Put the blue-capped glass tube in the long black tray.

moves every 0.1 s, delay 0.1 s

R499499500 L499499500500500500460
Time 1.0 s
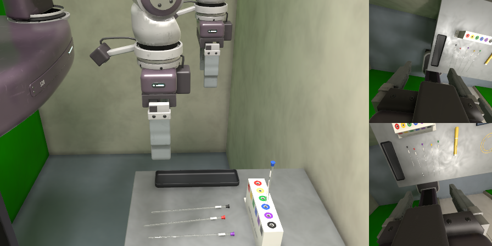C530 R491575370500600500506500400094e465454362 L511574434500600500505500400094e471460437

L500501497500501497460
L503504492499503493460
L505508487499504489482
L507511483498506485500
L508512480497507483500
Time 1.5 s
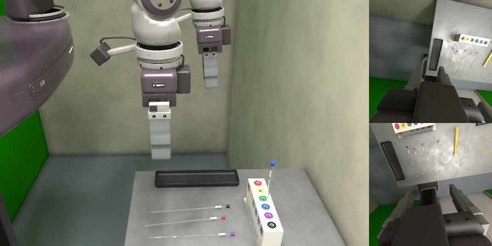C530 R491575370500600500506500400094e465454362 L513577430511599499501499400040e470460435

L508512478497507482500
Re501500500 L508512478497507482500e498512490
L507512478497507482500
L507512476496507482500
L506512476496507482500
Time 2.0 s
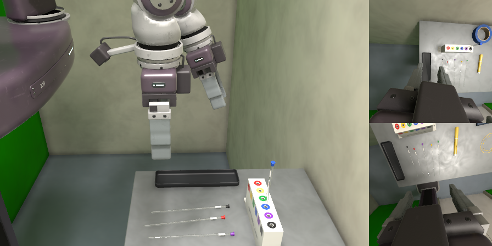C530 R491575370500600500506500400094e465454362 L518584421538592493489497401040e470466430

L507513476496507482500
L507512477495507482500
L506512477495508482500
L505511478495508483500
L506510478494509484500
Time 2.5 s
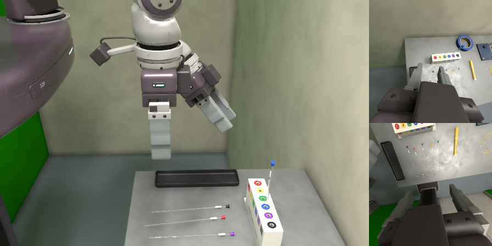C530 R491575370500600500506500400094e465454362 L523591407564574479473496404040e474478423

L506509479494509484500
L505509479494510483500
L505509479493510484500
L505508480493510484500
L505507481492509484500
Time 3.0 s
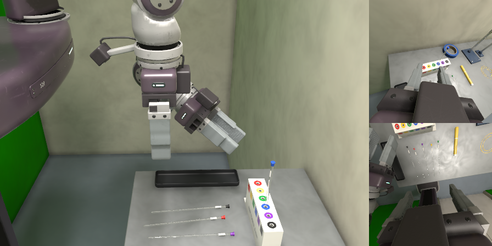C530 R491575370500600500506500400094e465454362 L526596396577551461457496410040e479496419

L504506482492509485500
L505505484492509485500
L505504485491508484500
L506503486490507484500
L505502488491505486500
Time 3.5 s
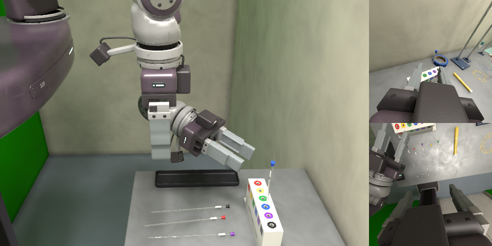C530 R491575370500600500506500400094e465454362 L529599388580525446444498417040e481516420

L504501492492503488500
L503500494494502490500
L502499497495501493500
L501499498497501496500
hold
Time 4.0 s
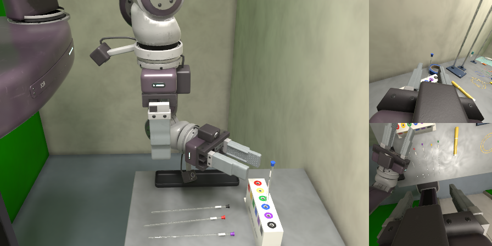C530 R491575370500600500506500400094e465454362 L532600384580502440440500420040e481530420

hold
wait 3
L499498500
hold
hold
L500499500500500500497
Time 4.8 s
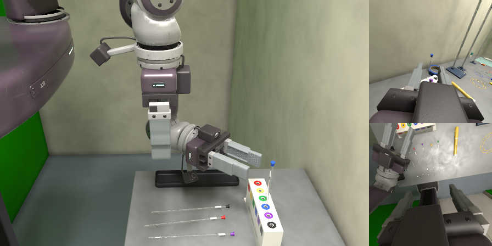C530 R491575370500600500506500400094e465454362 L532600383579500439439500421040e481531420

L505500496
L511500491500500500497
L514501488
L513500488500500500497
L510499491
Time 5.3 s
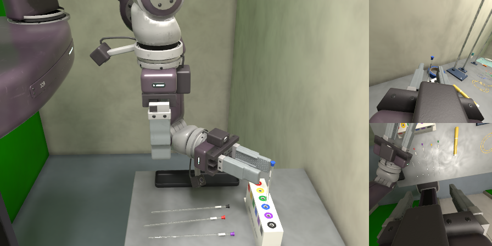C530 R491575370500600500506500400094e465454362 L537600380579500439439500421031e481532419

L506499494500500500497
L502499498
L500499500500500500497
hold
L500499500500500500497
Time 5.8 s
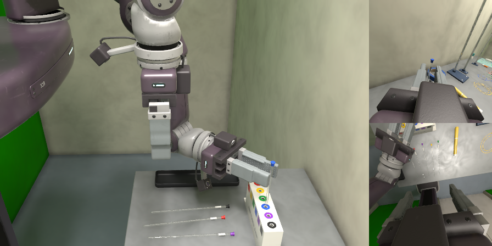C530 R491575370500600500506500400094e465454362 L540600378579500439439500421025e481533417

hold
L499499500500500500497
hold
L499499500500500500497
hold
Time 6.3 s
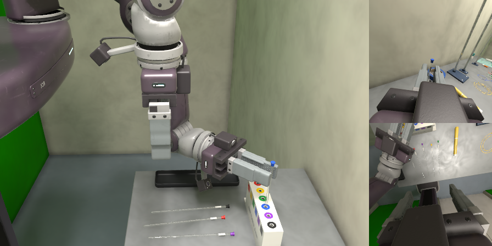C530 R491575370500600500506500400094e465454362 L540600377579500439439500421016e481533417

L499499501500500500497
hold
L499499500500500499497
hold
L499499500500500500497
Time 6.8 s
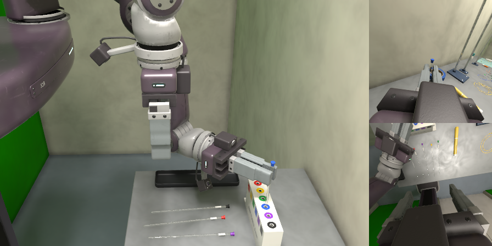C530 R491575370500600500506500400094e465454362 L540600378579500439439500421010e481533417

hold
L499499501500500500497
hold
hold
hold
L499493500
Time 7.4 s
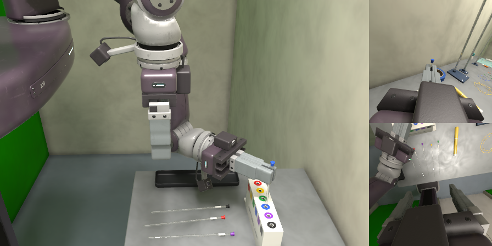C530 R491575370500600500506500400094e465454362 L540600378579500439439500421003e481533418

L499486500500500500507
L499476500
L498469500
L499464500500500500507
L499463500
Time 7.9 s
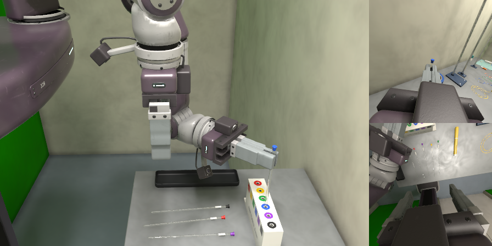C530 R491575370500600500506500400094e465454362 L540592378579500439439500421004e482524417

L499467500
L499475500
L500486500
L500494500
hold
